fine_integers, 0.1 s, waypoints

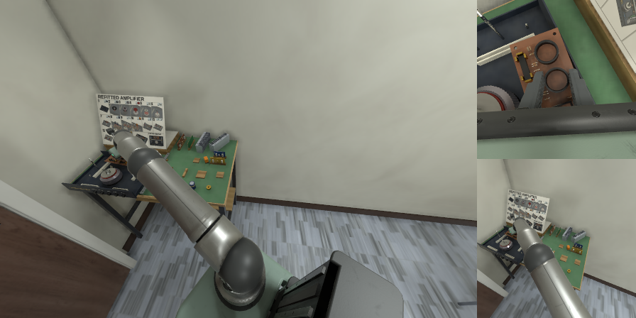R 893 -43 80, 64 11 -76, 16 -99 0, 34. Camera -18 85 688, 43 -57 -70, -80 -60 0
89295,-4348,7999,-28845,-2315,-10600,3368

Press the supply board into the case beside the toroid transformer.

88896,-4665,6000,-28656,-3365,-10014,5
